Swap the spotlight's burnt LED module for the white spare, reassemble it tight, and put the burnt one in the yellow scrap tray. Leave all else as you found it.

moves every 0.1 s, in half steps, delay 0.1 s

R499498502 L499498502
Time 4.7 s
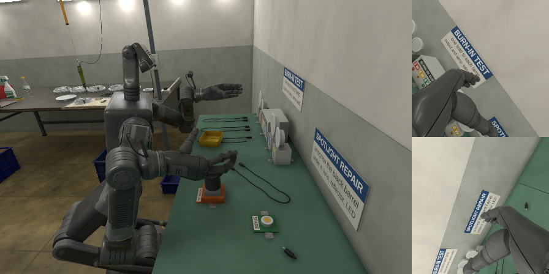C525 R502570386558489581578538450096t515488623i521606624m504606625r487607622l472604602e432640372 L528569518573495432432505426096t515512623i521394624m504394625r487393622l472396602e466632582

hold
Ri501500500r500489501l500498501
Ri502500500m501500500r500458494l502476507
Rm502500500r502436467l506446496
Rm502500500r503448447l507438468
Ri501500500r502476454l504461454
Rr501496475l502487462
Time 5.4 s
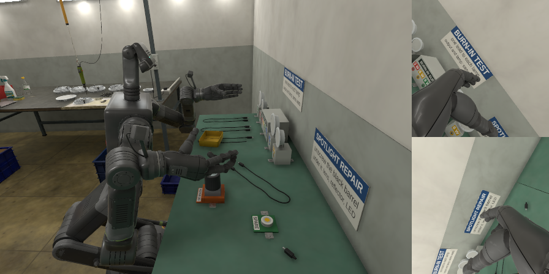C525 R502570386558489581578538450096t515488623i523606624m506606625r489544592l477551599e432640372 L528569518573495432432505426096t515512623i521394624m504394625r487393622l472396602e466632582

Rr500500493l500501484
Rl501500495
Rr500500498 Lm500502500
Rl500500498 Li498500500m500519499r500511501l500502501
Li496500500m500544485r500542494l502524507
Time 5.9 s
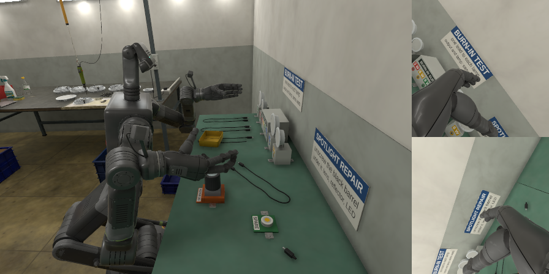C525 R502570386558489581578538450096t515488623i524605624m506606625r490540567l479539561e432640372 L528569518573495432432505426096t515512623i521394624m504395625r487393622l472396602e466632582

Rl500500499 Li495500500m502556462r502564467l506554496
Lm502543456r503553448l507562468
Li498500500m502519467r502525453l504539454
Lr501504475l502513462
Lm500501494l500499484
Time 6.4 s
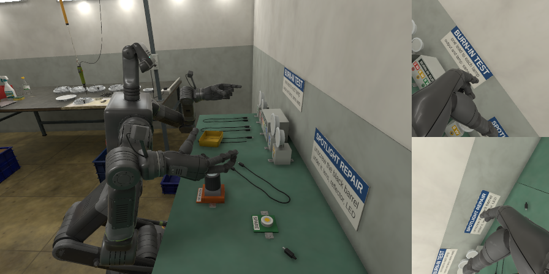C525 R502570386558489581578538450096t515488623i524605624m506606625r490540566l478539560e432640372 L528569518573495432432505426071t515512623i516396624m506456580r490460571l478462570e466632582

Lm500500496r500499497l501500495
R499494502 L499496502r500500498e498506490
R499486502e504490502 L499486502l500500498e495514467
R497474501e504480500 L497474503e490514449
R497462503e504468502 L496462500l500500499e483502444
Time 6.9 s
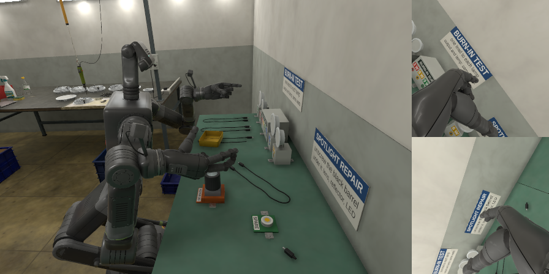C525 R502569386558489581578538450096t515488623i524605624m506606625r490540566l478539560e433639372 L528568518573495432432505426072t515512623i516395624m506456575r490460566l479461561e466633579

R497452503501500498500e500458500 L497452501501500498500e479488445
R497444503e502450496 L499444502e483478444
R499440502e504446491 L498442504e489472445
R501446503e502448495 L499448502e489468456
R501454503e498454499 L501456503e485468465
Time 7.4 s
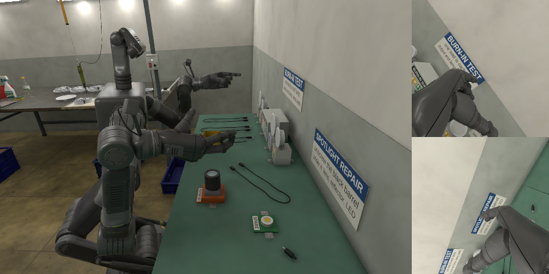C525 R502556385557488581578537450096t515488623i524605624m506606625r490540566l478539560e433628371 L527555517573495432432506427072t515512623i516395624m506456575r490460566l478461560e462630565

R501456503e497456501 L503458503e483466469
R501454503e498454499 L500456504e485464469
R501456503e497456501 L501458503e486464472
R501456503e498456499 L503458503e488464473
R501458503e497458501 L503460503e488464473
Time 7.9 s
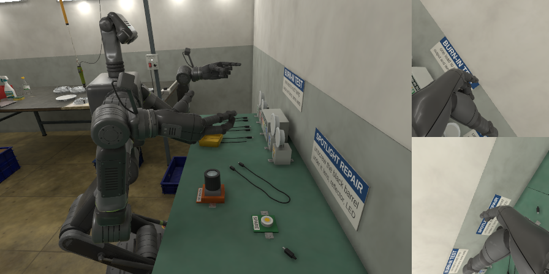C525 R502544385557488581578537450096t515488623i524605624m506606625r490540566l478539560e433616371 L527543517573495432432506427072t515512623i516395624m506456575r490460566l478461560e458621558

R503454503e498456499 L501458503e491462472
R503458503e497458501 L501460503e490464474
R503458503499500502500e500456500 L501458503e492462474
R501458503e500456500 L503460503499500502500e491462472
R501456503e499458502 L503460503e491462472
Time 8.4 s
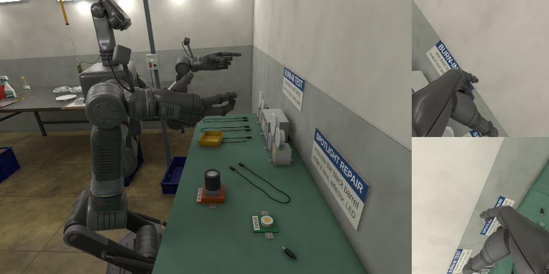C525 R502533386557489581578538450096t515488623i524605624m506606625r490540566l478539560e433606371 L527532517573495432432506427072t515512623i516395624m506456575r490460566l478461560e456612551

R503456503e498458504 L503460503e491462472
R503456503e499456502 L503458503e492460468
R501454503e500456500 L501456503e494460464
R501456503e499458502 L501458503e494462460
R501462503e498462505 L501464503e489466460
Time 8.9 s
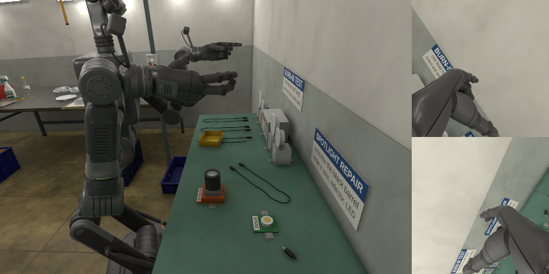C525 R502523386557489581578538450096t515488623i524605624m506606625r490540566l478539560e433594371 L528523518573495432432505427072t515512623i516395624m506456575r490460566l478461560e453602544

R501472503e498472510 L501474503e485472460
R500484504e499484508 L501486503e488484462
L500494504e495494472
hold
R501496503
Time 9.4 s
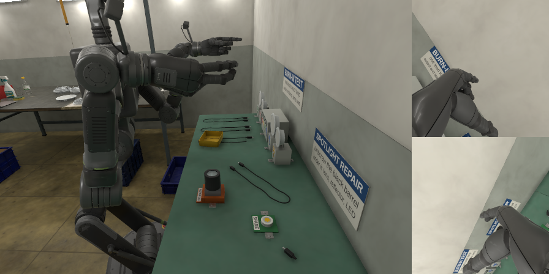C525 R502518386558489581578538450096t515488623i524605624m506606625r490540566l478539560e432589373 L528518518573495432432505427072t515512623i516395624m506456575r490460566l478461560e450597535

hold
hold
L501498503 B500499499
B501494491
B502485475
B504475458
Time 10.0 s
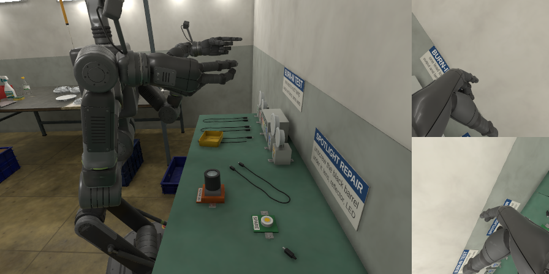C525 R502517385558489580577537449096t515488623i524605624m506606625r490540566l478539560e432588371 L528517516573495431432505427072t515512623i516395624m506456575r490460566l478461560e451597534

B504467446
B505462438
B505460435
B504462438
B503467447
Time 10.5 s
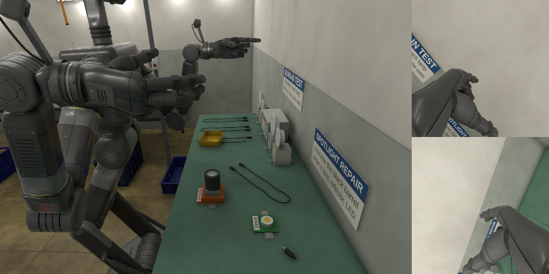C525 R485518349574489567565538434096t515488623i524605624m506606625r490540566l478539560e413588352 L538517473557496418418505443072t515512623i516395624m506456575r490460566l478461560e466596507

B503475458
B502485475
hold
hold
hold
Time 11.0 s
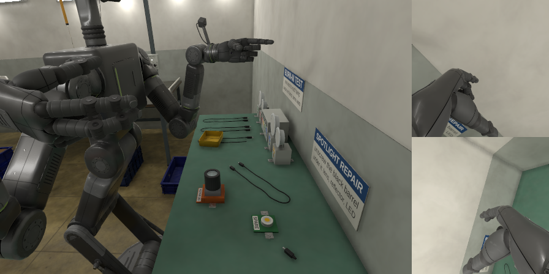C525 R469518330582489556556538426096t515488623i524605624m506606625r490540566l478539560e399588342 L538517445546495411411505454072t515512623i516395624m506456575r490460566l478461560e472597489

hold
hold
hold
hold
hold
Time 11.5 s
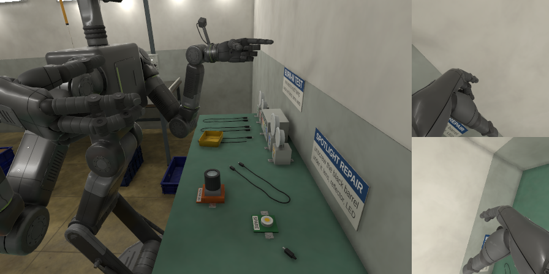C525 R470518331582489557556538426096t515488623i524605624m506606625r490540566l478539560e400588342 L539517446546495411411505454072t515512623i516395624m506456575r490460566l478461560e472596489

hold
hold
hold
L500510509510504498500e511504540
L498524519520506494500e519506590
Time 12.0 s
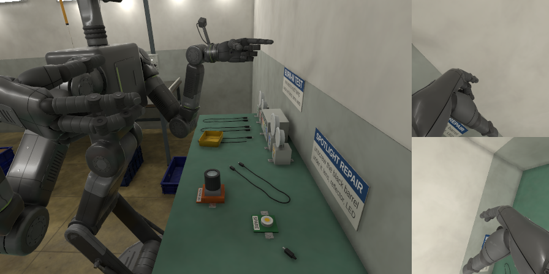C525 R470518331582489557556538426096t515488623i524605624m506606625r490540566l478539560e400588342 L539517446546495411411505454072t515512623i516395624m506456575r490460566l478461560e472597489

L496542533535510491500e525502642
L496554540544514489500e520490668
L497560542550516487500e506482664
L495562541552516486500e492476641
L494564539554516487500e484472624
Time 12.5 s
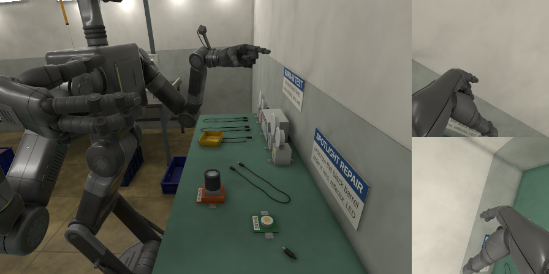C525 R470518331582489557556538426096t515488623i524605624m506606625r490540566l478539560e400588342 L538527452539516409409522464072t515512623i516395624m506456575r490460566l478461560e477596522

L494564539554516487500t500497501i500502501
L494564539552516486500t500492501i499508501
L494564539552516486500t500489501i499511501
L494564539554516487500t500489501i500512501
L494566539554516487500t500488500i500513500
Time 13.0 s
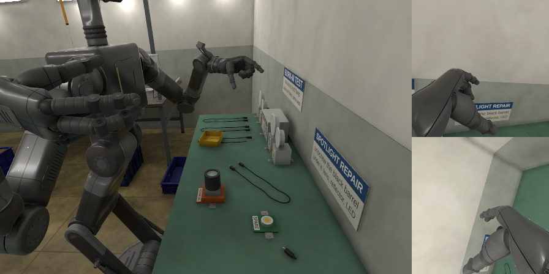C525 R470518331582489557556538426096t515488623i524605624m506606625r490540566l478539560e400588342 L536545462532551420411544493064t515507624i515400625m506456575r490460566l478461560e471588550

L495566537554516487500t500490500i500506500
L494568534554518487500t500496500i500505500
L494564534552516486500
L494566534552516486500t500494500i500508500m500500499r500499499l501500499
L492568534554516487500t500499500i500501500r500499500l501500500
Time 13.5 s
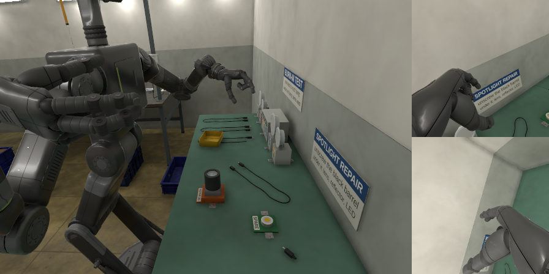C525 R470518331582489557556538426096t515488623i524605624m506606625r490540566l478539560e400588342 L534565473531581451420550532044t515494625i515414625m506456575r490460566l478461560e466576566

L492568534554516487500t500496500i500505500
L492568534552516486500t500501500i500497500r500500501
L492570534552516486500
L492572534554516487500
L490572533554516487500
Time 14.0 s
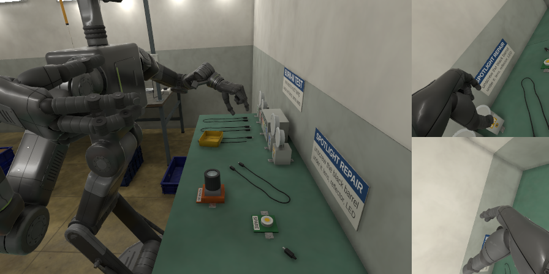C525 R470518331582489557556538426096t515488623i524605624m506606625r490540566l478539560e400588342 L532581482538591483431540561039t515491625i515417625m506456574r490460566l479461560e463570573

L489572535554516487500
L490570533551514488500
L493564530547512488500
L495554526540512489500
L496540520529510493500
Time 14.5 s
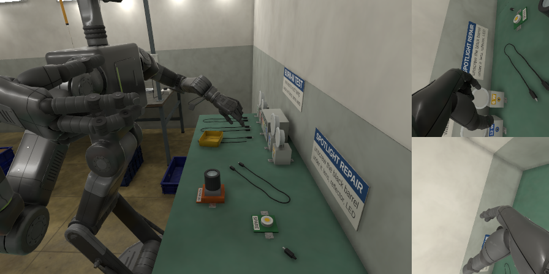C525 R470518331582489557556538426096t515488623i524605624m506606625r490540566l478539560e400588342 L529601493550584522445511583041t515492625i515415625m506456574r490460566l479461560e462570574

L496528514519506495500
L499514506510502498500
L501504503
hold
hold
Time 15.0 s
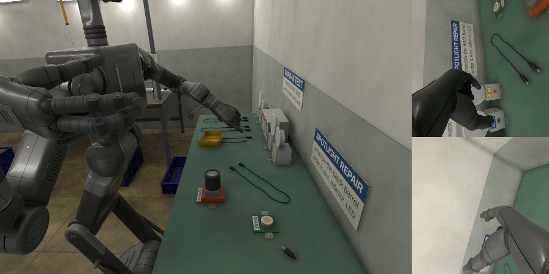C525 R470518331582489557556538426096t515488623i524605624m506606625r490540566l478539560e400588342 L529607496555577532449500586041t515492625i515415625m506456574r490460566l479461560e461571573

hold
hold
L504500502
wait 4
R505498504500498500500
R509498509503496499500
R516496514505494498500
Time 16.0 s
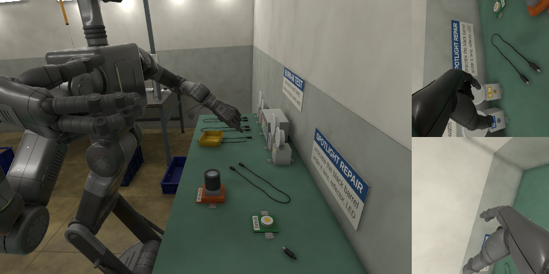C525 R470518331581488557557538427096t515488623i524605624m506606625r490540566l478539560e400588342 L529607496555577532449500586041t515492625i515415625m506456574r490460566l479461560e461571573

R522494519508492497500
R528494526509488495500
R532494532511484494500e504500500
R537492536515482496500e503500499
R539492541518480495500e507500499
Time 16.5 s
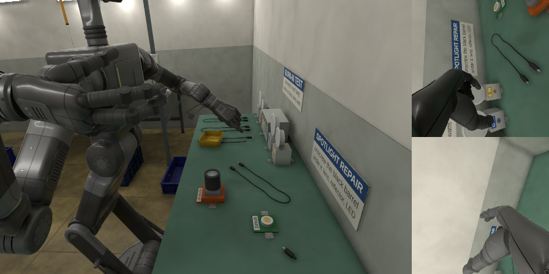C525 R476516337574480564565541436096t515488623i524605624m506606625r490540566l478539560e402589342 L529607496555577532449500586041t515492625i515415625m506456574r490460566l479461560e461571573

R540492548520478494500e511502500
R545492552524476495500e513502499
R547490558528474497500e514500498
R547492562530470496500e516502498
R544492568534468497500e515504500
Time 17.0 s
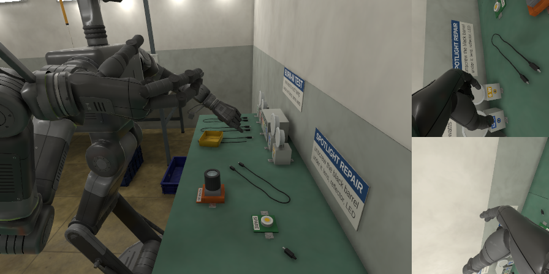C525 R485514349561465571577548457096t515488623i524605624m506606625r490540566l478539560e404589342 L529607496555577532449500586041t515492625i515415625m506456574r490460566l479461560e461571573

R542492569538468499500e517502501
R543494571542466503500e517502501
R542498573545466507500e519504502
R542500573548464510500e520502500
R538502572551464514500e518502499
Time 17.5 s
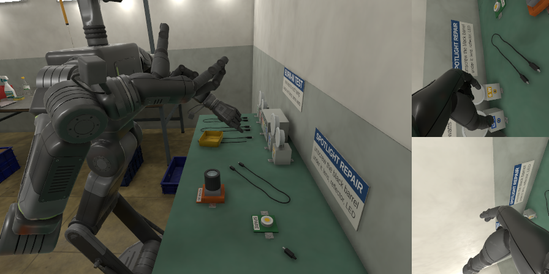C525 R497511368538438568583556504096t515488623i524605624m506606625r490540566l478539560e409589342 L529607496555577532449500586041t515492625i515415625m506456574r490460566l479461560e461571573

R538506572554464517500e518502499
R538512572556464522500e519502502
R539516570556466527500e519502502
R539524570558466532500e519500502
R539534570558466537500e519500502
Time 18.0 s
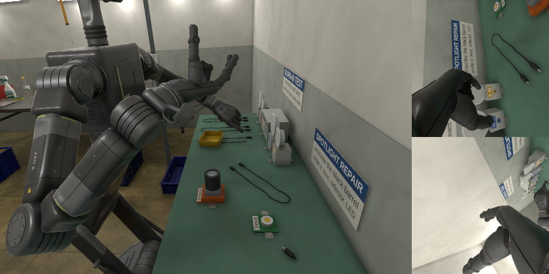C525 R505513383533417546567555551096t515488623i524605624m506606625r490540566l478539560e414590342 L529607496555577532449500586041t515492625i515415625m506456574r490460566l479461560e461571573

R539544570558468541500e519500502
R539552570558470547500e519500502
R538560567560472553500e519500502
R540568563566474560500e522502505
R544574554573478567500
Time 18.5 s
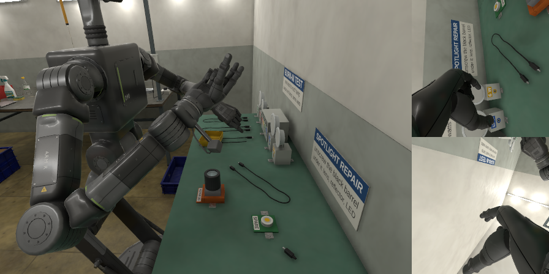C525 R517524399556418512530533589096t515488623i524605624m506606625r490540566l478539560e419591343 L529607496555577532449500586041t515492625i515415625m506456574r490460566l479461560e461571573

R549576542583484574500
R551574529588490574500
R548574521586496573500e539514526
R541574520584500572500e541510525
R532576521579504570500e541508525
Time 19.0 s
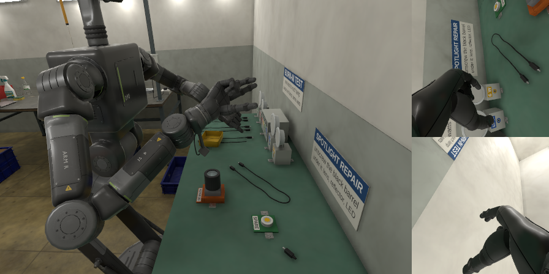C525 R530545408593470478514474595096t515488623i524605624m506606625r490540566l478539560e427594348 L529607496555577532449500586041t515492625i515415625m506456574r490460566l479461560e461571573

R521578527576506566500e542510529
R511580533571508566500e542508529
R500578539566510564500e544506530
R490576543559510563500e544504530
R479574548554512561500e542504529
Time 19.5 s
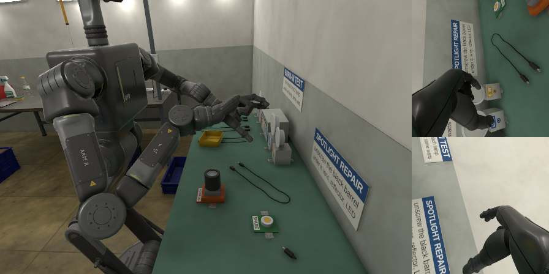C525 R535571417585548479551436558096t515488623i524605624m506606625r490540566l478539560e438596356 L529607496555577532449500586041t515492625i515415625m506456574r490460566l479461560e461571573

R468568547546514560500e539500530
R462562547539514556500e537498530
R456556544531514553500e535498529
R452552540526516551500e534498528
R450544535519516546500e533496525
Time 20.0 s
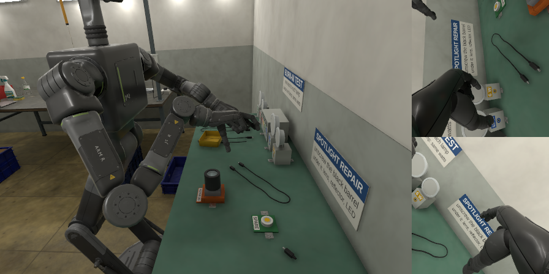C525 R525589430549587496584454528096t515488623i524605624m506606625r490540566l478539560e447596363 L529607496555577532449500586041t515492625i515415625m506456574r490460566l479461560e461571573

R450538530515516541500e531494525
R450532524510514537500e528494521
R453526518507514534500e524494519
R457520514504512530500e522496519
R460518511502510525500e518496519
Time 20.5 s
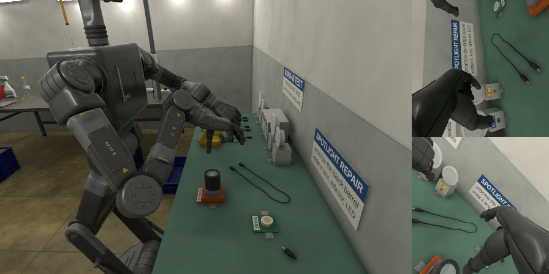C525 R512598437518598502598482512096t515488623i524605624m506606625r490540566l478539560e455595369 L529607496555577532449500586041t515492625i515415625m506456574r490460566l479461560e461571573

R464514506499510522500e518496514
R470510504499508517500e516494514
R477506503498508514500e513496510
R482504501498506510500e508496508
R487502499e505498504
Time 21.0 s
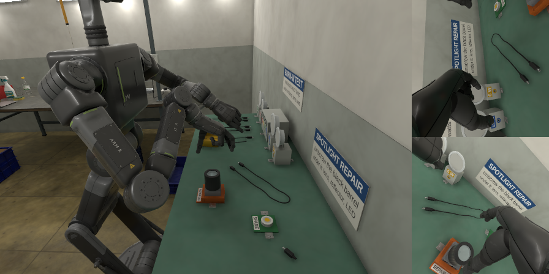C525 R504602439503600501600497505096t515488623i524605624m506606625r490540566l478539560e458594372 L529607496555577532449500586041t515492625i515415625m506456574r490460566l479461560e461571573

R492500499500502504500e504500502
Re502500501
R501498498500500500500
hold
R499500497
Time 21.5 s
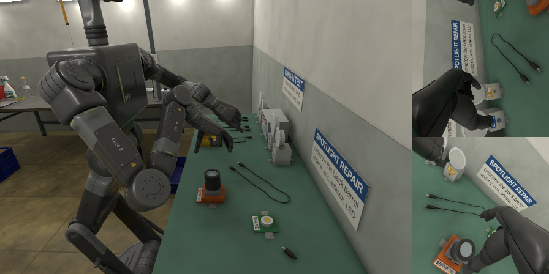C525 R502602439500600500600500503096t515488623i524605624m506606625r490540566l478539560e459594373 L529607496555577532449500586041t515492625i515415625m506456574r490460566l479461560e461571573

hold
hold
hold
R497496497
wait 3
R498510490t500504501i500493501m500496500
R496524485t500510501i500487501m500490500
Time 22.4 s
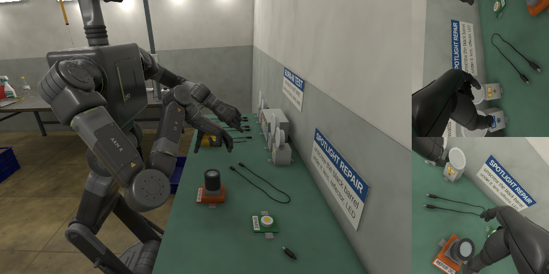C525 R502602439500600500600500503096t515488623i524605624m506606625r490540566l478539560e459594372 L529607496555577532449500586041t515492625i515415625m506456574r490460566l479461560e461571573

R492540479t500511501i500486501m500488500
R493552477t500512500i500490500m500488500
R494562480t500505500i500496500m500495500
R496566485500498500500t500506500i500498500m500495500
R497566492t500505500i500499500m500498500
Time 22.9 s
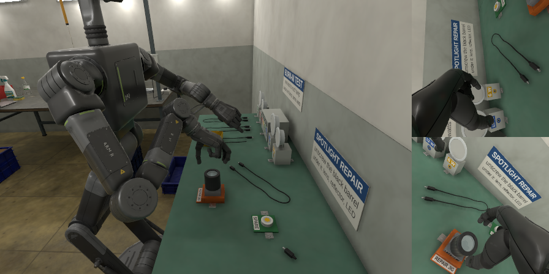C525 R501612435500600500600500504074t515502624i524589626m506592625r490540566l478539560e451596366 L529607496555577532449500586041t515492625i515415625m506456574r490460566l479461560e461571573

R499560497t500511500i500495500m500495500r500501498l501500498
R498546499t500504500i500496500r500501500l501500500
R499534497t500507500i500491500m500491500
R499518497t500510500i500489500m500488500r500500501l500500501
Rt500505500i500490500m500488500
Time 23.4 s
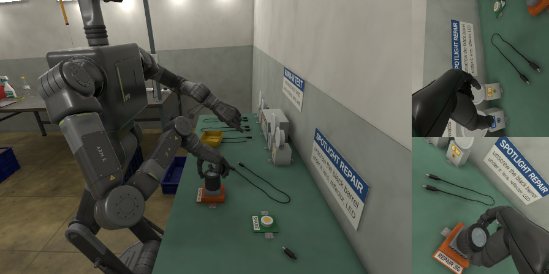C525 R500626434500600500600500504060t515510624i524584626m506586625r490541566l479539559e444598363 L529607496555577532449500586041t515492625i515415625m506456574r490460566l479461560e461571573

Rt500509499i500498499m500499499r500500499l500500499
Rt501521497i499492499m500495498r500500497l500500497
Rt503533493i498487498m500491497l501500497
Rt503531494m500489497r500500497
Rt503532492i498481497m500485496r500500497l501501497
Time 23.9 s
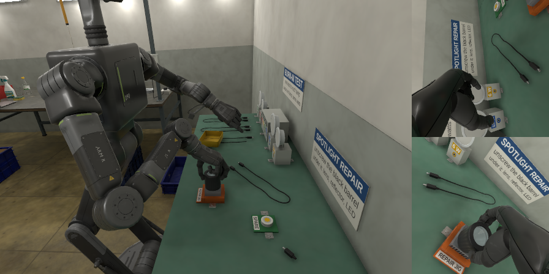C525 R500627434500600500600500504053t515513624i524581625m506581625r490540564l479539558e443598363 L529607496555577532449500586041t515492625i515415625m506456574r490460566l479461560e461571573

R503498499502476501500e508482473
R503498499502436501500r500500497
R500498500500404500500t502532492r500500497l500500498
R499498502500392500500
R497498501502390501500t498532492m501487497r500501497l500500498
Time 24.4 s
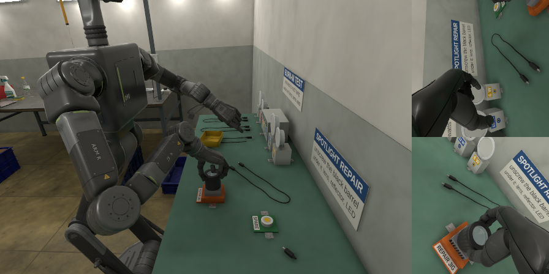C525 R500627434499600500595501531051t519514624i523581625m505579625r490540560l479540554e445591353 L529607496555577532449500586041t515492625i515415625m506456574r490460566l479461560e461571573

R498498499502392501500
R497498501502394501500e568408471
R497498501502398501500i499481497m500486497r499501499l500501499e585396490
R499498497502400501500e582416512
R499498497501400503500
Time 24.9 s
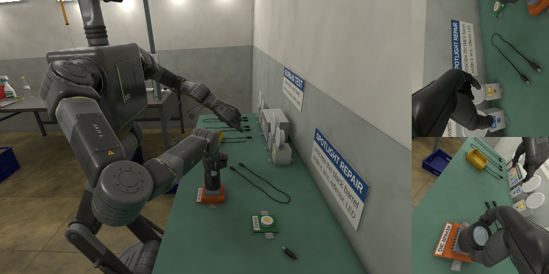C525 R500627434500600499522501598051t514514624i524581625m506580625r490541557l479540552e460569343 L529607496555577532449500586041t515492625i515415625m506456574r490460566l479461560e461571573

R498498499501396503500r500501499l500501499
R496498498500390500500
R496498498500388500500
R496498498500390500500e559490583
R496498498499390502500
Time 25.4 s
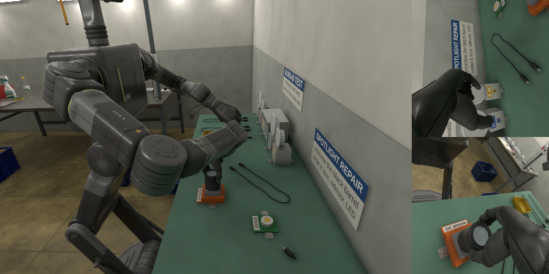C525 R501627434500600500437500577051t514515624i524581625m505580625r490542556l478542551e475564356 L529607496555577532449500586041t515492625i515415625m506456574r490460566l479461560e461571573

R497498497500390500500t505532492m501485496r500501500
R497498497500390500500e542482584
R497498497498390499500
R499500497498390499500
R499500497500390500500e523478562
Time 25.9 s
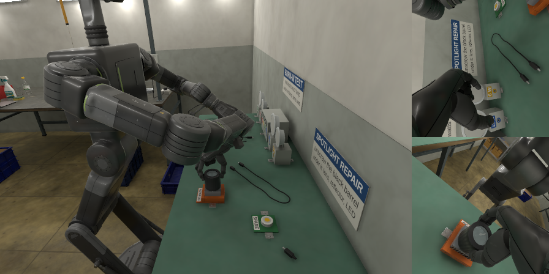C525 R500627434500600500400500492051t514515624i524581625m506580625r490543556l478542551e487560377 L530607496555577532449500586041t515492625i515415625m506456574r490460566l479461560e461571573

R499500497500400500500e520468548
R500500496500438500500
hold
R500500496
hold
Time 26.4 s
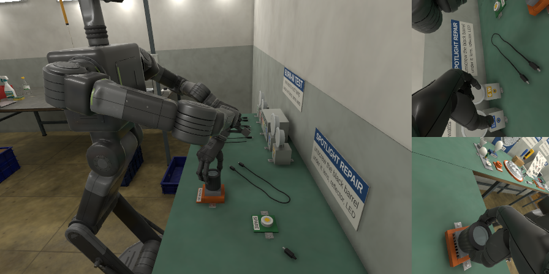C525 R500627434500600500427500432051t514514624i524581625m506580625r490543556l478542551e491555386 L529607496555577532449500586041t515492625i515415625m506456574r490460566l479461560e461571573

Rt505531493i497482497m500486497
Rt503515498i499491499m500493499
R499500497500500500500t500499500i501500500m500499500
Ri501501500m500501500
R499500497500502500500t500499500i500502500m500502500
R499500497500532500500t501499500i500503500m500503500
R498500499500576500500t501498500i500504500m500503500e491514472
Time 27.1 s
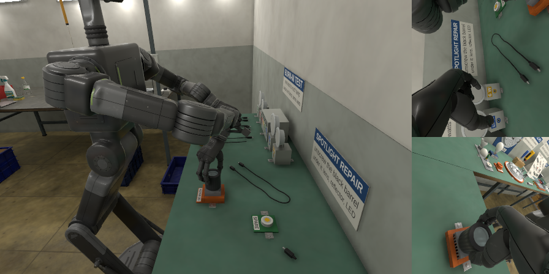C525 R501627434500600500427500432056t513511624i525582625m506582625r490543556l478542551e491555387 L529607496555577532449500586041t515492625i515415625m506456574r490460566l479461560e461571573

R498500499500608500500t501494500i500505500m500506500r500500503l500499501
R498498499501618498500t501496500i499502500m500504500r500497506l501498505e476518430
R496498498501620498500t501498500m500501500r500498504l500498504
R496496498503622499500r500498506l501499506e462516409
R496498498502620501500r500499505
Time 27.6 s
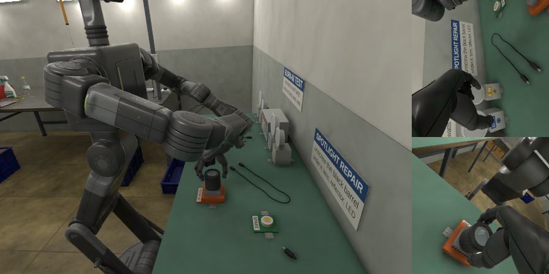C525 R501627434501600499400501510065t515507624i524586625m506587625r490541561l478540554e486559374 L530607496555577532449500586041t515492625i515415625m506456574r490460566l479461560e461571573

R498498499502620501500t500501500l501500504
R498498499501622498500l500500502e439506405
R498498499501620498500
R496496498503614499500
R496498500503604499500
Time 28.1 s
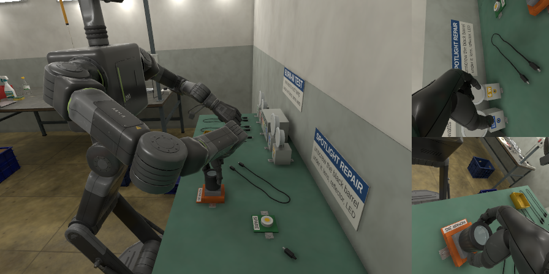C525 R501627434499600498459501591064t515507624i524586625m506586625r490540566l479539559e473562351 L529607496555577532449500586041t515492625i515415625m506456574r490460566l479461560e461571573

R495498502501598498500e444522458
R494498504501594498500e432562476
R497496503501594498500e418596497
R500498500501602498500e422604518
R501498498501610498500
